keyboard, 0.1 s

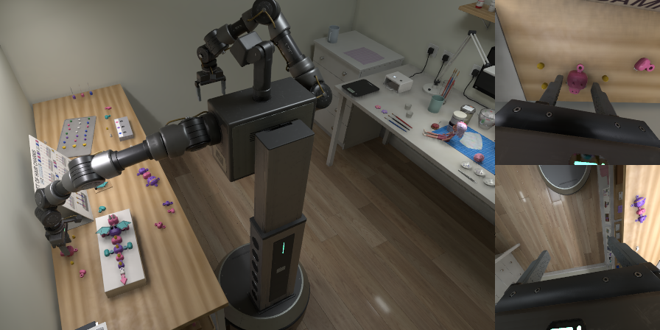R -168 882 1436, 0 100 0, -89 0 -46, 110. L -753 1256 861, 0 100 0, 27 0 -96, 54. Base. Camera 1299, 0 68 73, 100 0 0

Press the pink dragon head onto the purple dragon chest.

L> f7 s1
